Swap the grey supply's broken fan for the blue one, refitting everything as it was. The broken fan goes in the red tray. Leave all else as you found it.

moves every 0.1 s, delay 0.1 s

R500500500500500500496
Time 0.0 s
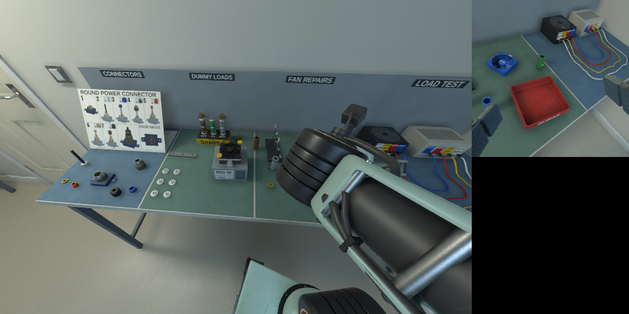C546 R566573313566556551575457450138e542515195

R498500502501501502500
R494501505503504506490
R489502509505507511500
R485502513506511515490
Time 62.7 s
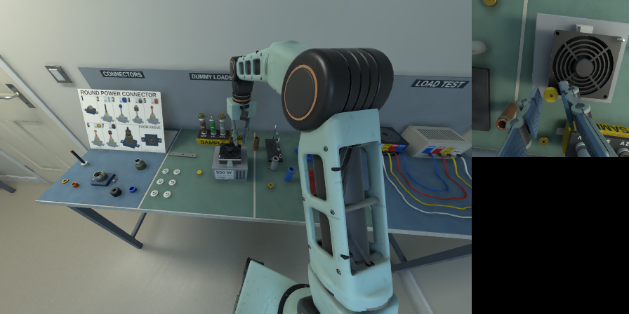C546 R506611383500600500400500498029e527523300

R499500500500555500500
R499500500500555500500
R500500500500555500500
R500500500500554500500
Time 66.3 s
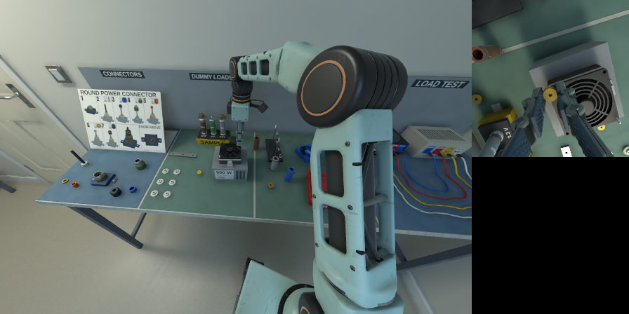C546 R506611383500600500508500400019e535524302

R502500499500446500500
R502500500500445500500
R502500500500446500500
R502500500501446500500
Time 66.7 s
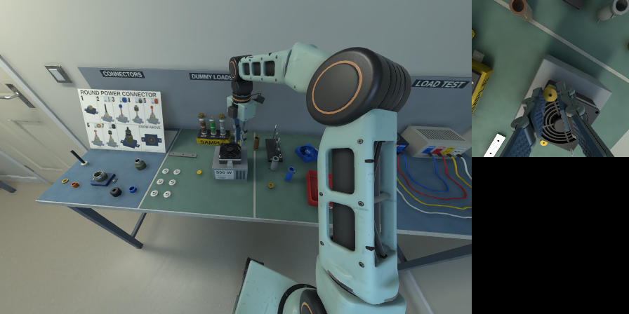C546 R506611383500600499578500437019e540525304

R502500500501446500500e508501501
R502500500500449500500
R502500500500468500500
R502500500500488500500
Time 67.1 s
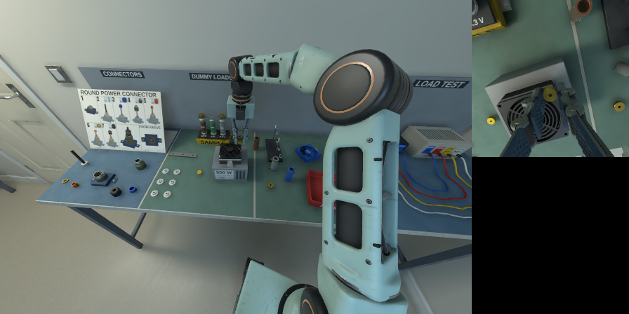C546 R506611383500600500600500499019e543526305

hold
hold
R502500500500504500510
R502500500500510500509
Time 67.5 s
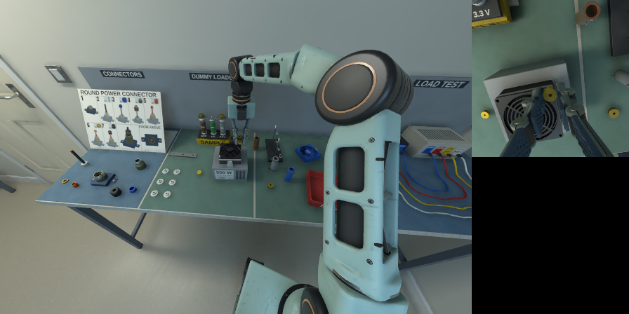C546 R506611383500600500600500499022e543526305

R500500500500526500500
R499500500500542500500
R499500500500549500500
R500500500500551500500
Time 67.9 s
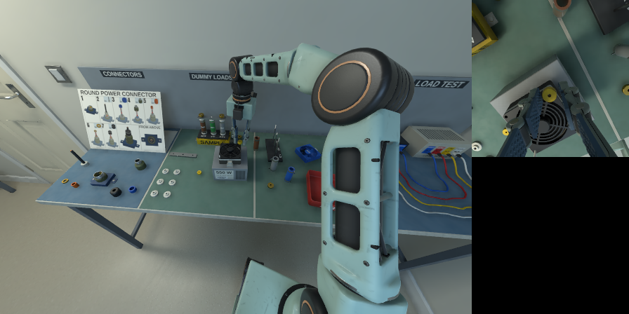C546 R506611383500600500586500449028e540525304

R499500500500551500500
R500500500500550500500
R500500500500550500500
R500500500499550500500
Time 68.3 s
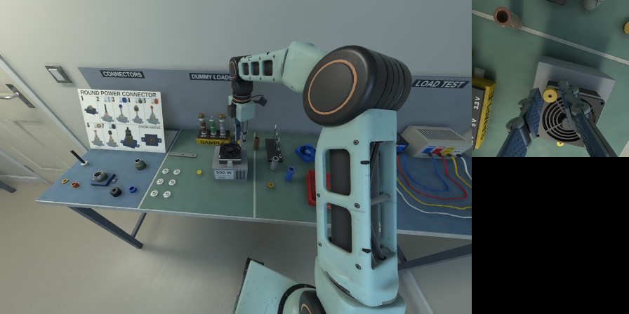C546 R506611383500600500527500404028e536524302

R500499500499550500500
R500500500500550500500
R500500500500550500500
R499500500500550500500
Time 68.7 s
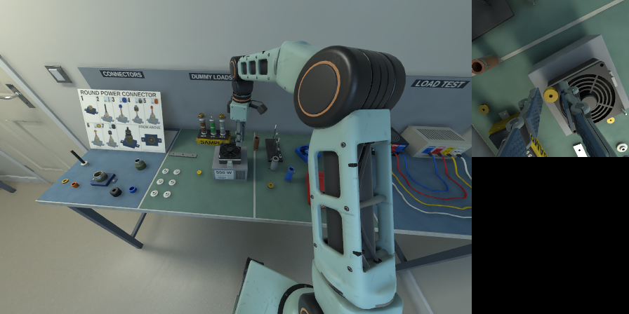C546 R506611383500600500455500411028e532523301

R500500500500551499500
R500500500500551500500
R500500500500550500500
R500500500499546500483
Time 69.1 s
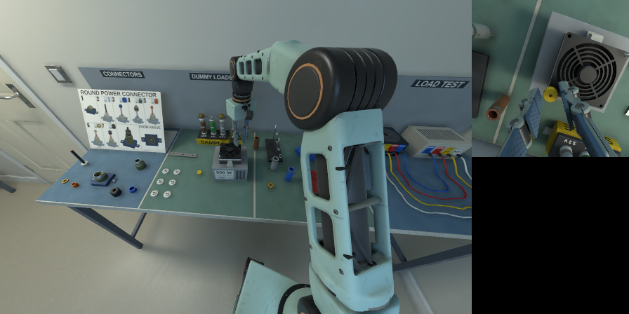C546 R506611383500600500403500474028e528523300

R499500500500526500500
R500500500500502500500
R501500500500476500500
R501500500500458500500
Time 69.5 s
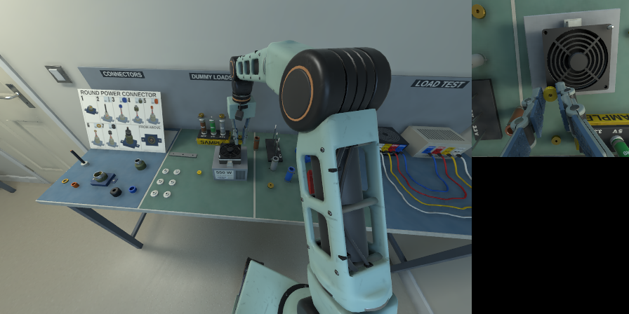C546 R506611383500600500403500474019e528523300

R501500500500450500500
R501500500500450500500
R501500500500451500500
R501500500500450500500
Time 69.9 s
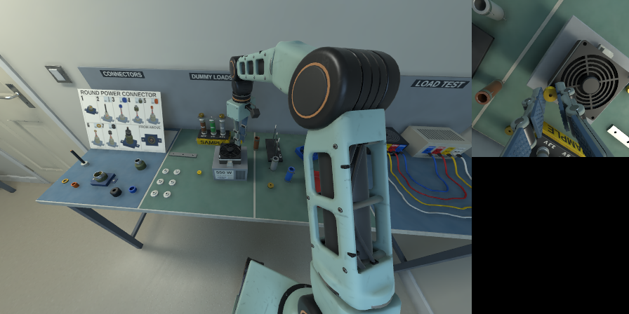C546 R506611383500600500446500416019e532523301

R501500500500450500500
R501500499500450500500
R501500499500450500500
R501500499500450500500
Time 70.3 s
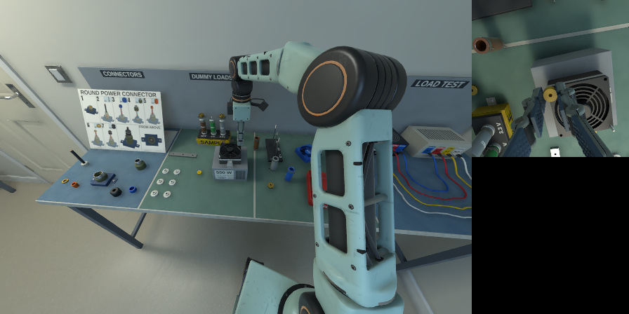C546 R506611383500600500519500402019e536524302

R501500499500450500500
R501500499500449501500
R501500499500450501500
R501500499501450500500
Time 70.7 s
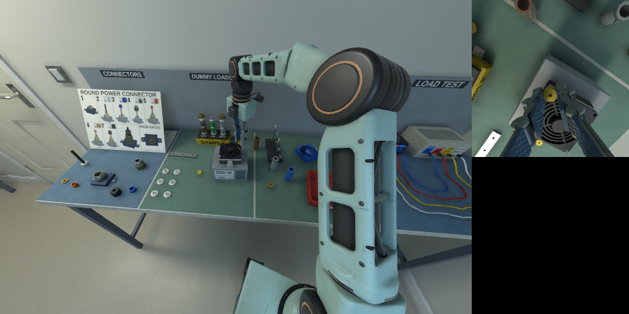C546 R506611383500600500581500441019e540525304

R501500499501451500500
R501500499500454500500
R501498500499470500500
R501497500
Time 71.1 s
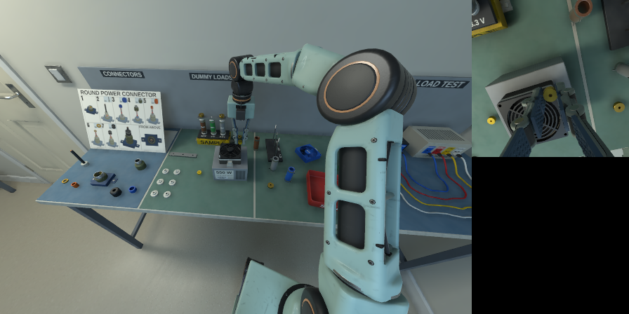C546 R506611383500600500600500499019e544527305

R501497499
hold
hold
hold
R501493499
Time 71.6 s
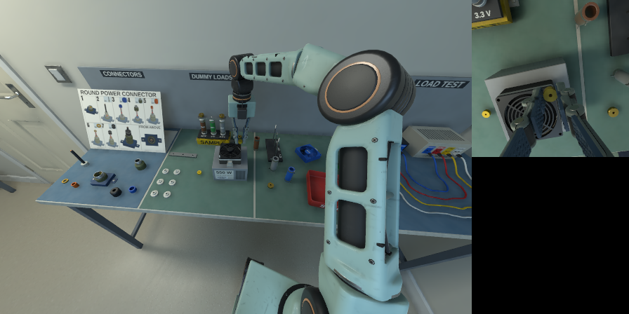C546 R506610383500600500600500501019e544526305

R502488498500501500500
R510484491500504500500e501488487
R518485483500508500500
R529490473500510500500
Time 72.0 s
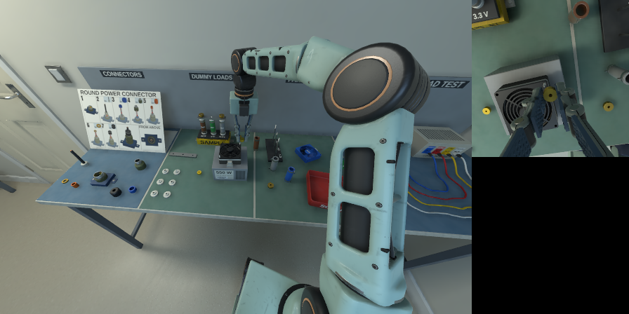C546 R510605379500600500600500495019e545522300

R537497466500511500500
R539507464499512500500
R535517468499513500500
R523534480499513500500
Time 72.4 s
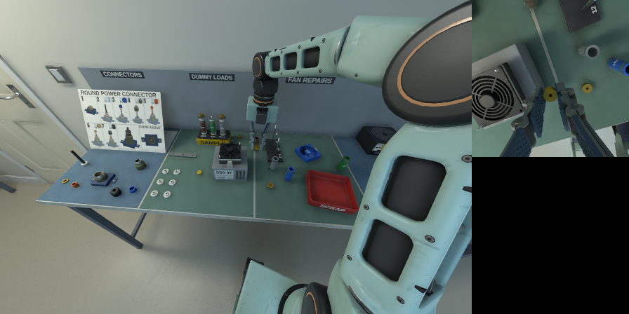C546 R525607364500600501597500477019e550512284

R512547490499513499500
R503554497499512499500
R501555499500511500500
R500549500501509500500
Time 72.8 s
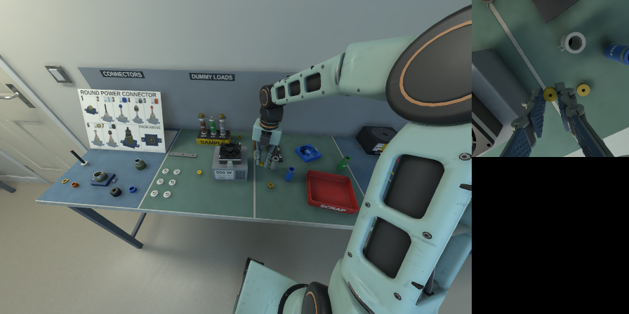C546 R529632361500600499591500459019e552515290

R500541501501507500500
R500529501501505500500
R500518500
R500507499
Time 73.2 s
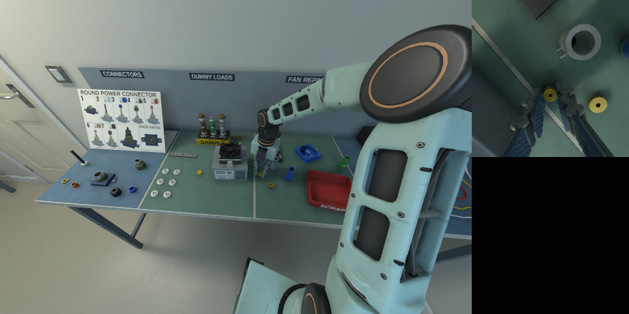C546 R528643361500600500588500453019e552520296

hold
R500502500
hold
R500500500
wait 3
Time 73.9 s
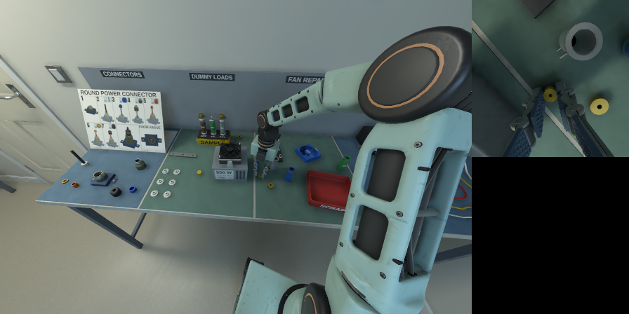C546 R528643361500600500588500453019e552519296

R500500500500500500513
hold
hold
hold
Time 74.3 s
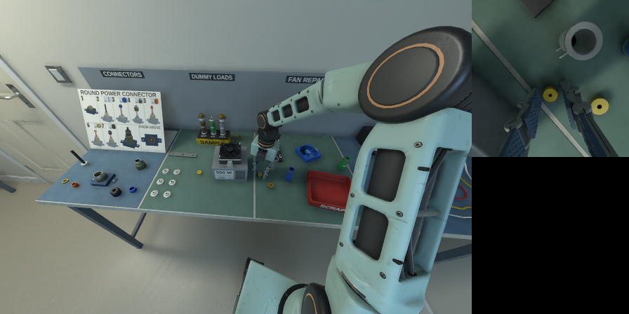C546 R528643361500600500588500453032e552519296

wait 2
R500495500
R500487500500500500511
R500474500503497500500
R500463500507495499529
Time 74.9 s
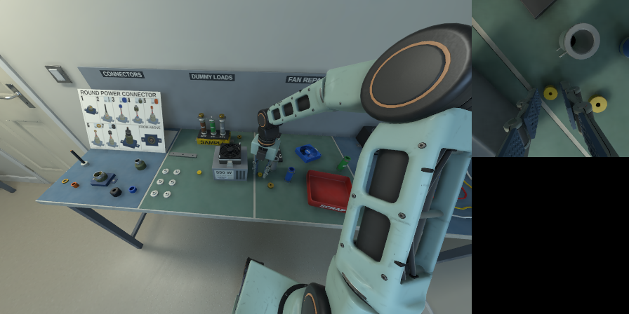C546 R528639361500600501589500454036e552517292

R499453500510492499500
R499448501512490499527
R498446502513490498500
R493451503513490497532
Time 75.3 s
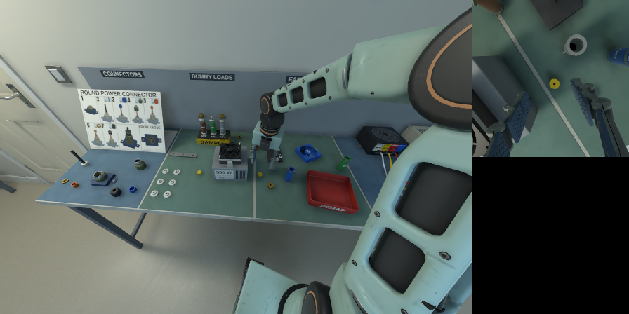C546 R528618362501599517594505466073e548507273

R479464510513490497500
R466479515513490496516
R454490516513490496500
R449496513513490496507
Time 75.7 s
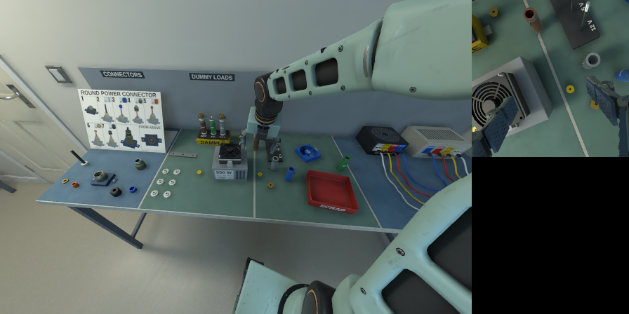C546 R518605367502593536598505481108e542504266

R451499508513492496500
R456500505511493496500
R469502502508495497500
R484505502504497499500
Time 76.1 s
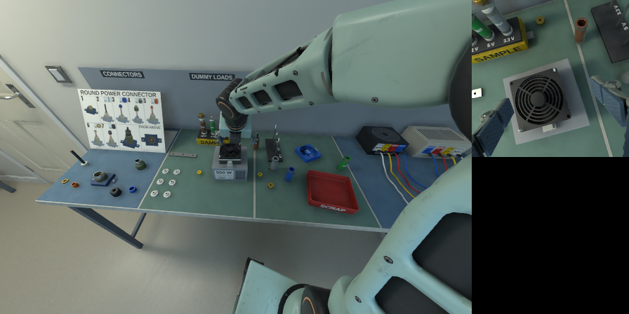C546 R498604370503586552600500494111e538505268

R494505501
hold
hold
hold
